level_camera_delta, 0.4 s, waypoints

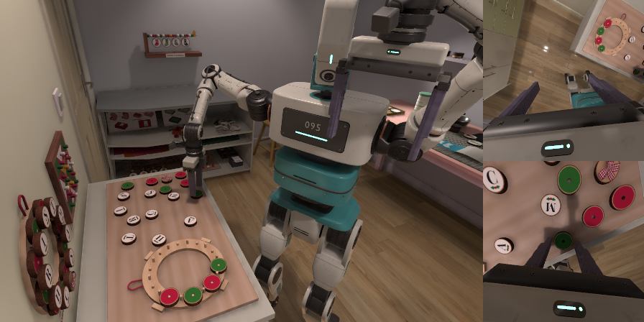R -166 694 976, 0 100 0, 23 0 97, 61. L 238 209 456, 0 100 0, -82 0 57, 128. Base. Camera 745, 2 49 87, 100 -4 0

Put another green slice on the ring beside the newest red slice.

R500522499 B500500500
